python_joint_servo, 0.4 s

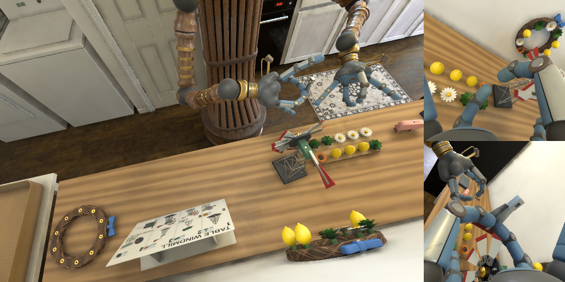R joints 35 29 -52 122 78 -59 59, 625 99 1183, 24 97 -6, 97 -24 2, 2, tips 0 -11 163, 140 0 161, 0 10 162, -131 0 169. L joints 97 66 -106 139 13 -40 -133, 663 333 1072, 93 -21 -30, 28 -15 95, 21, tips 0 20 163, 146 0 158, 0 -20 163, -146 0 158. Torso joints 333. Base. Camera 1043 -287 1754, -47 2 -88, 20 97 -9
right.servo_j([0.616, 0.503, -0.913, 2.132, 1.363, -1.036, 1.033])
right.gripper.move(0.002)
right.move_thumb(0.000, -0.011, 0.163)
right.move_index(0.140, 0.000, 0.161)
right.move_middle(0.000, 0.010, 0.162)
right.move_ring(-0.131, 0.000, 0.169)
left.servo_j([1.685, 1.150, -1.842, 2.423, 0.228, -0.701, -2.321])
left.gripper.move(0.021)
left.move_thumb(0.000, 0.020, 0.163)
left.move_index(0.146, 0.000, 0.158)
left.move_middle(0.000, -0.020, 0.163)
left.move_ring(-0.146, 0.000, 0.158)
torso.move(0.333)
base.move(0.000, 0.000, 0.000)

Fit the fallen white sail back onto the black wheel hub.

right.gripper.move(0.000)
right.move_thumb(0.000, -0.008, 0.160)
right.move_index(0.141, 0.000, 0.160)
right.move_middle(0.000, 0.006, 0.159)
right.move_ring(-0.131, 0.000, 0.170)
left.servo_j([1.714, 1.207, -1.830, 2.386, 0.437, -0.446, -2.226])
left.move_index(0.145, 0.000, 0.158)
